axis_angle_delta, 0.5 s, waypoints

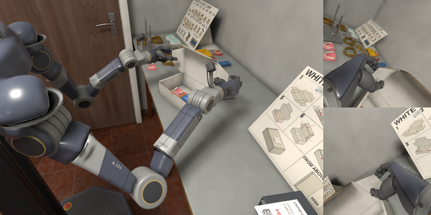R 718 -107 165, 52 82 -26, 85 -53 0, 40, tips 15 19 124, 24 74 125, 6 75 125, -10 40 66, -22 39 59. L 662 186 164, 82 -51 -26, -53 -85 0, 40, tips 15 -19 124, 24 -75 125, 6 -74 125, -10 -40 66, -21 -39 59. Base. Camera 169 -624 598, 35 70 -62, 88 -47 -3

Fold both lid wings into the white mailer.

right position: 0.2 0.3 0.0; rotation: -0.92 0.28 0.28 0.1; gripper: 2.3; thumb: 0.0 0.7 0.0; index: 0.0 -1.0 0.0; middle: 0.0 -1.0 0.0; ring: -0.1 0.0 0.0; little: 0.0 0.0 0.0
left position: 0.2 -0.3 -0.1; rotation: -0.08 0.21 0.97 0.5; gripper: 2.3; thumb: 0.0 -0.8 0.0; index: 0.0 1.0 0.0; middle: 0.0 1.0 0.0; ring: 0.0 0.0 0.0; little: 0.0 0.0 0.0
base: 0.0 0.0 0.0
